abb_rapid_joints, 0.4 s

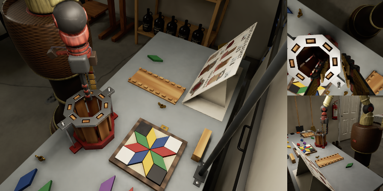R joints 27 29 11 112 0 28 -64, 496 -238 184, 1 -1 -100, -60 80 -1, 39. Torso joints 356. Base. Camera 908 -548 719, -33 57 -75, 84 53 3
MoveAbsJ [27.1,28.7,11.1,111.9,-0.2,27.6,-63.5], vmax, fine, tool0;
g_MoveTo 38.6;
Set_torso [356.0];
Set_base [0.0,0.0,0.0];

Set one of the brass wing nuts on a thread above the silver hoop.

MoveAbsJ [27.1,28.1,10.9,112.0,-0.4,28.1,-63.4], vmax, fine, tool0;
g_MoveTo 42.7;
Set_base [-0.1,0.1,0.0];
